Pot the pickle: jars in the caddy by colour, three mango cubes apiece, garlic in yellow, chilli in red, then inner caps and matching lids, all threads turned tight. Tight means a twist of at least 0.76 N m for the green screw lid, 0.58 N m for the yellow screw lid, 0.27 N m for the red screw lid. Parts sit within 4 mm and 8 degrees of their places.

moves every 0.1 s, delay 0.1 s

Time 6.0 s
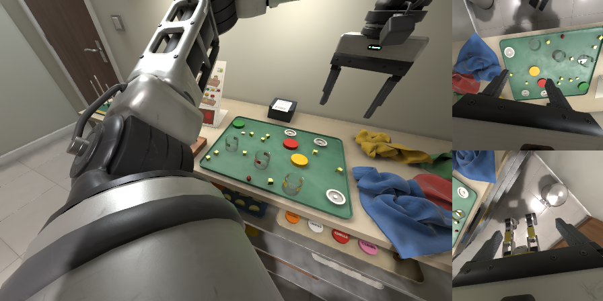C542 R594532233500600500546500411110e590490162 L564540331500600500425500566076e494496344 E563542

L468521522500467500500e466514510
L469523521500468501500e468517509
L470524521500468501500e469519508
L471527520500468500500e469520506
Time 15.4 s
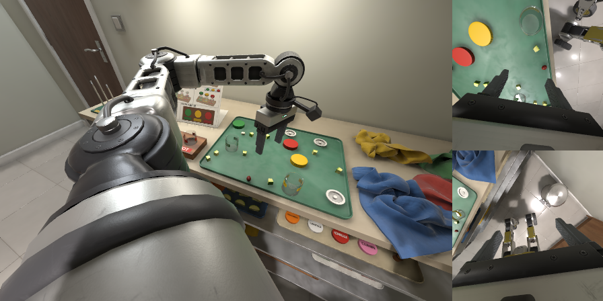C542 R594533233500600500546500411110e590490162 L537578341500600500421500439076e464528353 E563542

L540519461e550500502
L531519468e541502499
L519517479e526502498
L509512491
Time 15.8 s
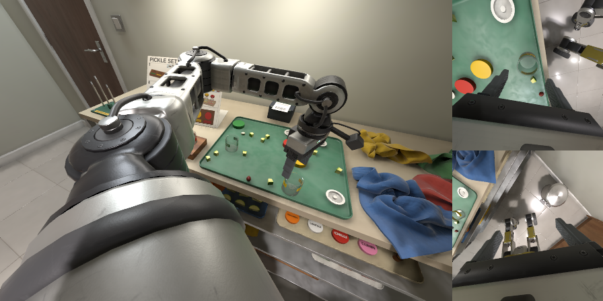C542 R594532233500600500546500411110e590490162 L552586326499600500421499439076e485527354 E563542

L503505498
hold
hold
hold
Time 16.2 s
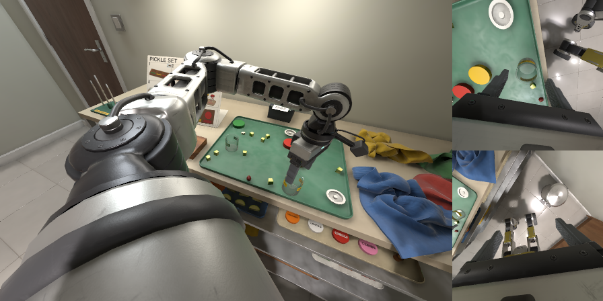C542 R594532233500600500546500411110e590490162 L554587325500600500421500438076e488527354 E563542

L500500500
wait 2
L500507501
L500515502
L500523502
L500527501
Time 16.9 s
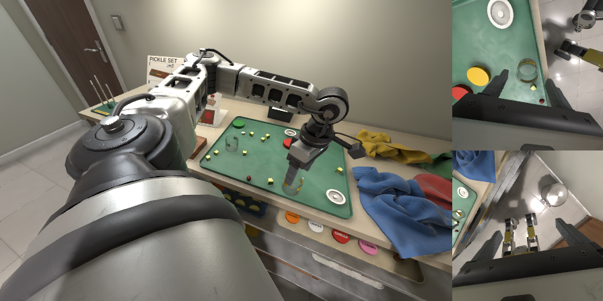C542 R594532233500600500546500411110e590490162 L554590325500600500421500438076e488528354 E563542

L499525500
L500519500
L500510500
L500503500
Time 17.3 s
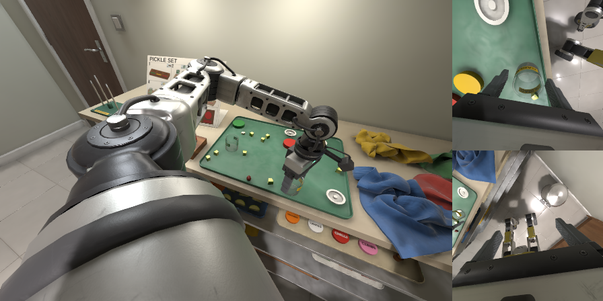C542 R594532233500600500546500411110e590490162 L554600325500600500421500439076e489532353 E563542

hold
L500500500500500500470
hold
L500500500
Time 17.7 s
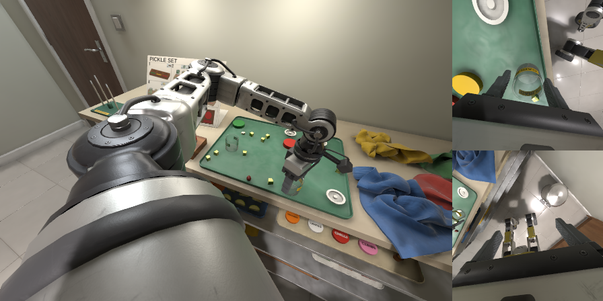C542 R594532233500600500546500411110e590490162 L554601325500600500421500439053e489532353 E563542

hold
hold
L500500500500500500492
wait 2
L499492500
L498482503
L491472515500498500500
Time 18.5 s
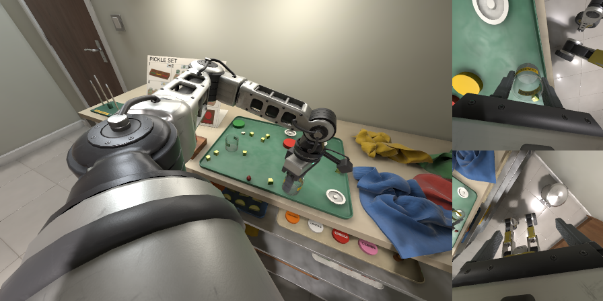C542 R594532233500600500546500411110e590490162 L554600325500600500421500439052e489532353 E563542

L481468529500495500500
L471469539500493500500
L464474545500493500500
L459479546500492500500
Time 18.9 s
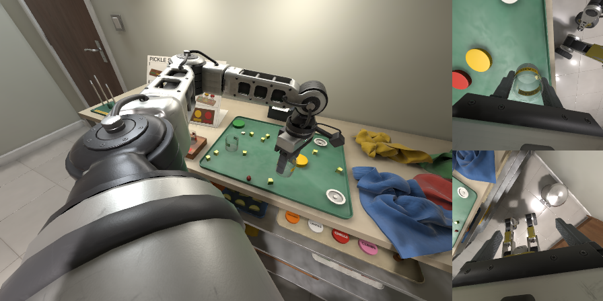C542 R594532233500600500546500411110e590490162 L546588336500600500425500434052e476528354 E563542

L456482545500492501500
L453484543500492501500
L450486542501491500500
L448489540501491500500
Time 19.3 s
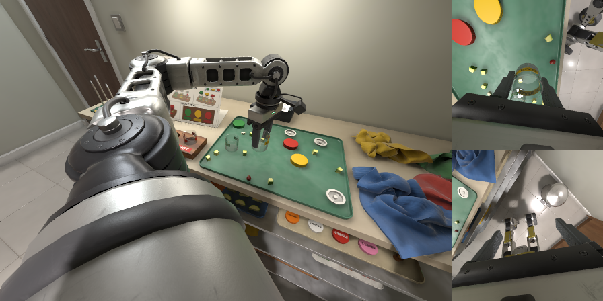C542 R594532233500600500546500411110e590490162 L527580355500600499433500426052e455529350 E563542

L446491537500491501500
L444492534500491501500e467508481
L443494532500491501500e470510480
L441496529501491500500e472510479
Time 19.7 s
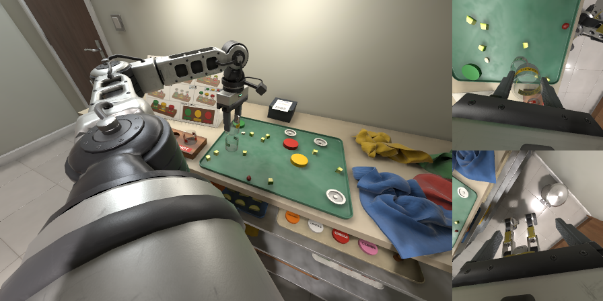C542 R594532233500600500546500411110e590490162 L504575371500600500444500417052e439531343 E563542

L440499526501491500500
L439503522500491501500
L438505520500492501500
L437509517500492500500e481505480
